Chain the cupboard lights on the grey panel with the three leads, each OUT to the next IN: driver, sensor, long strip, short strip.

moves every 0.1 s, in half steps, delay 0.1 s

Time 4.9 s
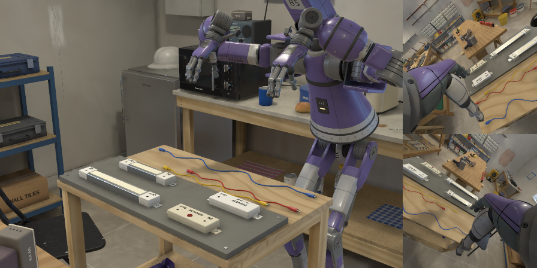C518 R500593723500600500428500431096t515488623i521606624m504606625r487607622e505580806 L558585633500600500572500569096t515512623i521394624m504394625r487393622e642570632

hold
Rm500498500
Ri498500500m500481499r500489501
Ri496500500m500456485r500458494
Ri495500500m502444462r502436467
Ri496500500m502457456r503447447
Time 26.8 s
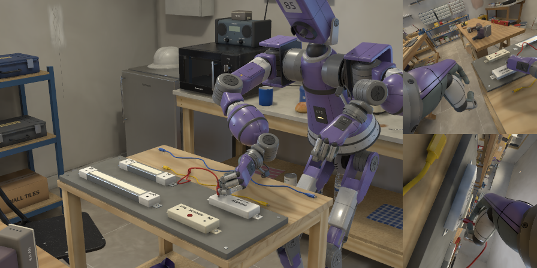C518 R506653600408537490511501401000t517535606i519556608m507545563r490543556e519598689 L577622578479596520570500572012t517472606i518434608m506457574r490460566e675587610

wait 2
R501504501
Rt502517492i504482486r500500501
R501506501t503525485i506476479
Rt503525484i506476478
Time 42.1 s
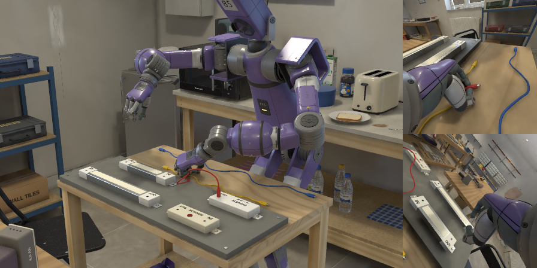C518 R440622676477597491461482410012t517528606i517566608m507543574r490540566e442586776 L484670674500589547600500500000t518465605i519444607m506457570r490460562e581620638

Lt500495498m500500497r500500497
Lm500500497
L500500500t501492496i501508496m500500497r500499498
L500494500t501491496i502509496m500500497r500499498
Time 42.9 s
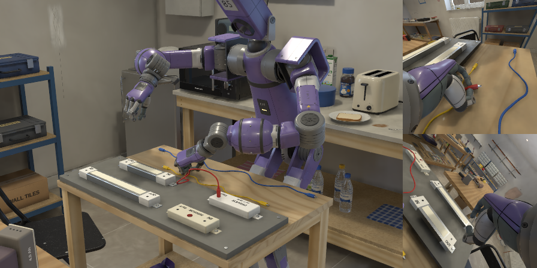C518 R440622676477597491461482410012t517528606i517566608m507543574r490540566e442586776 L484665672500589545600500499000t518465606i520444608m506456563r490458556e582617637

L507428449473510509500r499499500
L508428436469510511500
L510434429466512511500
L513444424466512511500
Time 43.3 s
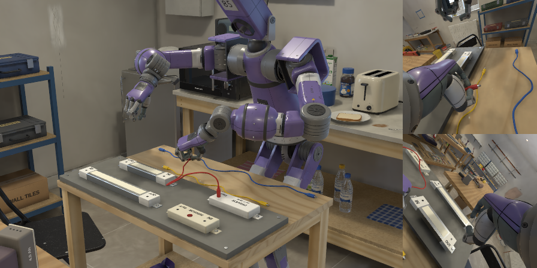C518 R440622676477597491461482410012t517528606i517566608m507543574r490540566e442586776 L486651660496596526599507491001t518465606i518444608m506455563r489457556e586608633

L511452420466512511500e523462489
L513456418466512511500e523466492
L511458420467512512500e523472495
L511458417466512511500
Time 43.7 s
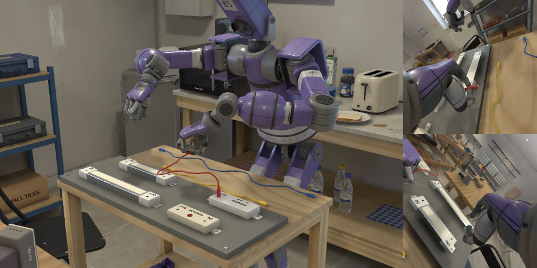C518 R440622676477597491461482410012t517528606i517566608m507543574r490540566e442586776 L488641643489599503597512480001t518465606i518444608m506455563r489457556e591601632

L513462418466512511500
L513460415466512511500
L513468418467510512500t501495498i501505497
L511476414467510512500
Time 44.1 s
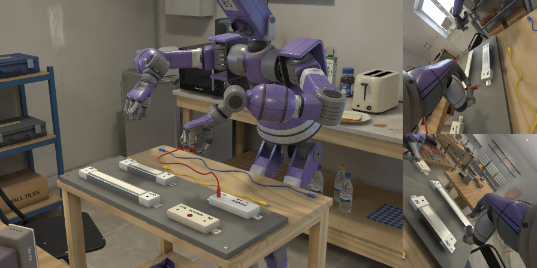C518 R440622676477597491461482410012t517528606i517566608m507543574r490540566e442586776 L490632625480596481594513469001t518465606i518444608m506455563r489457556e595598631

L513490413466512511500
L513502413466512511500
L513510413464512512500
L513514410464512512500
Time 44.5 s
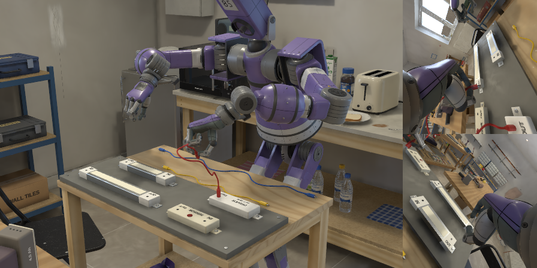C518 R440622676477597491461482410012t517528606i517566608m507543574r490540566e442586776 L492630606469587461590512458001t518466606i519444608m506455563r489457556e598599632

L513514410466512511500
L513514410466512511500e500512503
L514514411466512511500e494514503
L514514408464512512500
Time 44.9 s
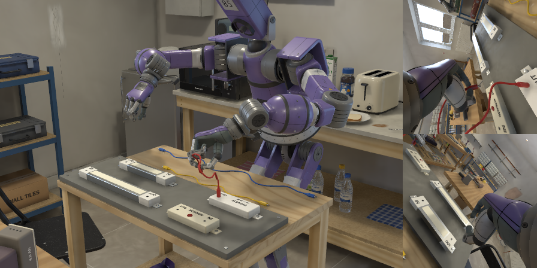C518 R440622676477597491461482410012t517528606i517566608m507543574r490540566e442586776 L494633586459572444585508448001t518466606i519444608m506455563r489457556e598602632

L513514413467512512500
L511516414467510512500
L510512429472508508500
L507508452479506507500t500494498i501506497
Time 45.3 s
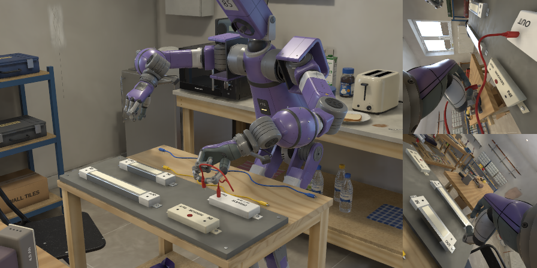C518 R440622676477597491461482410012t517528606i517566608m507543574r490540566e442586776 L496635566447552433579502439001t518466606i519444608m506455563r489457556e591608634

L503504472486504503500t500495498i501505497
L502502487
hold
hold
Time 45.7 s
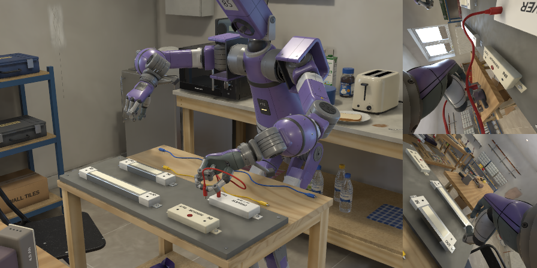C518 R440622676477597491461482410012t517528606i517566608m507543574r490540566e442586776 L497635562445547431578500438001t518465606i519444608m506455563r489457556e588609634

hold
hold
L501520499501500501500
L501542499504500501500
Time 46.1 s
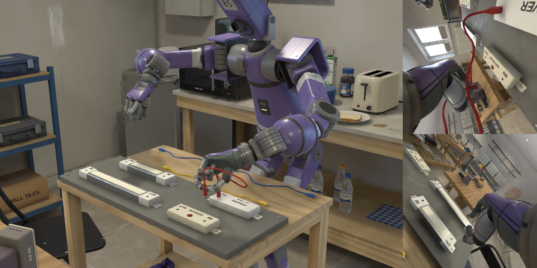C518 R440622676477597491461482410012t517528606i517566608m507543574r490540566e442586776 L497637562445547431578500438001t518465606i519444608m506455563r489457556e588610634

L501562499507500502500
L500566497507500502500
L500552500507500502500
L500532500506500500500
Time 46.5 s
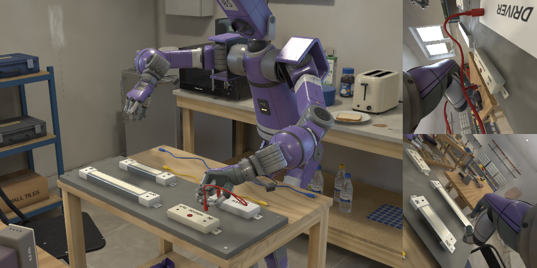C518 R440622676477597491461482410012t517528606i517566608m507543574r490540566e442586776 L497649562444550434578504438001t518465606i519444608m506455563r489457556e583615636

L501512499
hold
L500500500
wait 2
L500504500
L499508499
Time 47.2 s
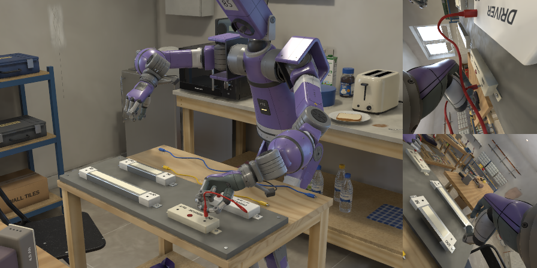C518 R440622676477597491461482410012t517528606i517566608m507543574r490540566e442586776 L497651561445551434578504438001t518465606i519444608m506455563r489457556e582615636

L499508499
L497504497
L494502497
L493504498
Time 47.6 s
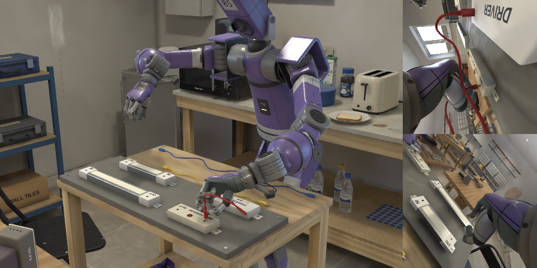C518 R440622676477597491461482410012t517528606i517566608m507543574r490540566e442586776 L497652561445551434578505438001t518465606i519444608m506455563r489457556e580615636

hold
L501504499t501494498i501506498
L503506500t501493497i501507497
L504506501t501492496i501508496
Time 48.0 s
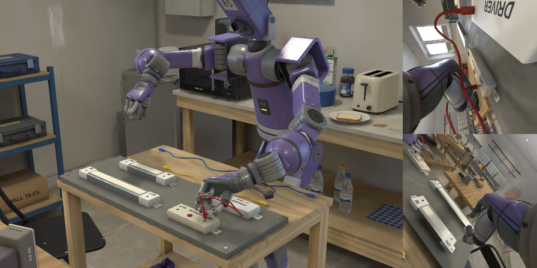C518 R440622676477597491461482410012t517528606i517566608m507543574r490540566e442586776 L496652561445551434578505438001t517465606i519444608m506455563r489457556e579615636

Lt502491496i502509495
Lt502490495i502510494
L501506499t502489495i502511494
hold
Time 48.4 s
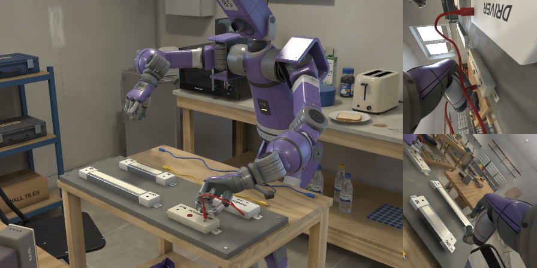C518 R440622676477597491461482410012t517528606i517566608m507543574r490540566e442586776 L496652561445551434578505438001t516465606i519444608m506455563r489457556e580615636

hold
L503506500t503486493i503513492
L504506501t504478487i505520486m500500501
L504508501t505474482i506523481
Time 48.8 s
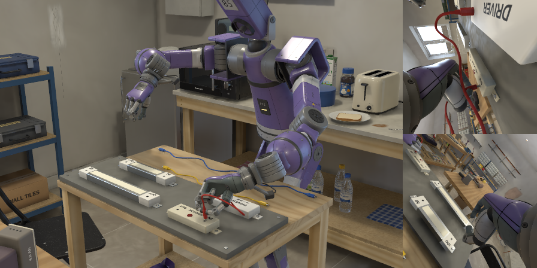C518 R440622676477597491461482410012t517528606i517566608m507543574r490540566e442586776 L496652561445551434578505438000t516465606i519444608m506455563r489457556e580615636

L504510501i506524481
hold
Lm500500499
Lt505474481
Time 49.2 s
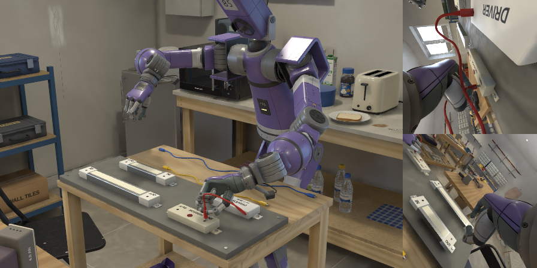C518 R440622676477597491461482410012t517528606i517566608m507543574r490540566e442586776 L497652561444551434578505438000t516464606i519444608m506455563r489457556e581616637

hold
Lt505475483i506524482
L501506501t504479487i505521486
L501502501t503482489i504519488
L503498500t503483490i504517489
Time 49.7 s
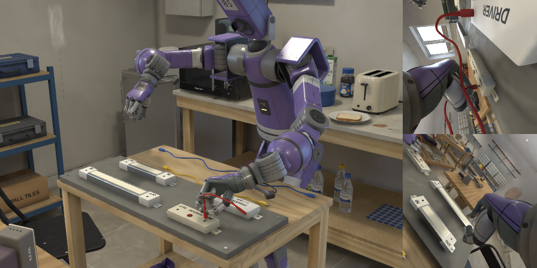C518 R440622676477597491461482410012t517528606i517566608m507543574r490540566e442586776 L497652561445551434578505438000t516464607i518444609m506455562r489457556e581616636

L504496501t503484491i503516490
Lt503486493i503514492
Lt502491496i502510495r500499499
Lt501493497i501508496
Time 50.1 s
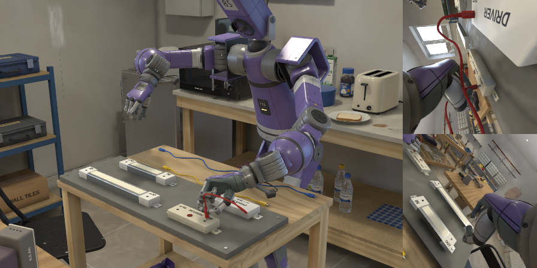C518 R440622676477597491461482410012t517528606i517566608m507543574r490540566e442586776 L497652562445551434578504438000t517465607i519445609m506455562r489457556e582616636

Li501507496
hold
Lr500501500
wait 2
L497500500t501493496
L496500499
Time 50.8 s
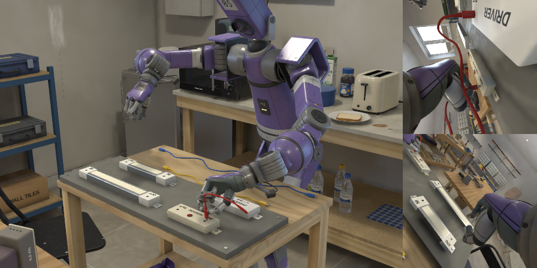C518 R440622676477597491461482410012t517528606i517566608m507543574r490540566e442586776 L497652562445551434578505438000t517465607i518444609m506455562r489457555e582616636

L496502499
L496502499
L496502499
L496502499
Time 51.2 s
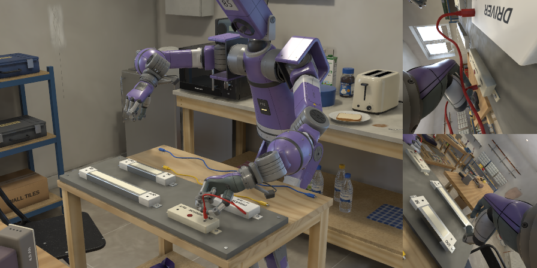C518 R440622676477597491461482410012t517528606i517566608m507543574r490540566e442586776 L496652561445551434578505438001t517465607i519445609m506455562r489457555e580615636

hold
L500504500
L503504500
L504506501
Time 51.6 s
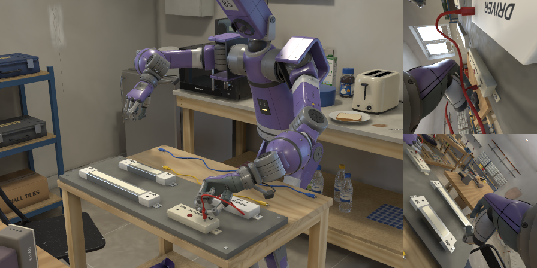C518 R440622676477597491461482410012t517528606i517566608m507543574r490540566e442586776 L496652561445551434578505438001t517465607i519445609m506455562r489457555e580615637

hold
Lt501492497i501508496
Lt502491496i502509495
Lt502490495i502510494
Lt502488494
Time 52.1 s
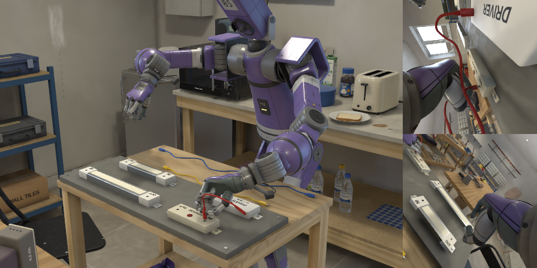C518 R440622676477597491461482410012t517528606i517566608m507543574r490540566e442586776 L496652561445551434578505438001t517465607i519445609m506455562r489457555e580616637

Lt502487494i502512493
Lt502484492i503515491m500500501r500500501
Lt504477485i505522484
L504506499t505473480i504525478e506496497
